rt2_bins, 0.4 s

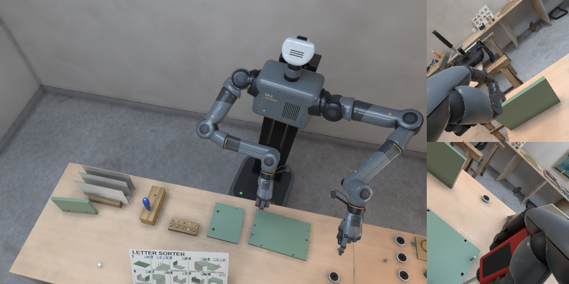R 484 78 234, 5 0 -100, 98 20 5, 34, tips 1 18 121, 25 64 124, 6 73 125, -14 67 121. L 561 420 342, 14 4 -99, -96 -26 -14, 0, tips 36 -77 95, 30 -110 121, 6 -40 65, -13 -38 59. Base. Camera 1145 111 1638, -51 -23 -83, -41 91 0

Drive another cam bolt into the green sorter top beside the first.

0 126 127 115 126 127 126 204 128 128 128 128 128 128 128 128 128 128 128 128 128 128 128 128 128 128 255 128 128 128 128 128 128 128 128 128 128 128 128 128 128 128
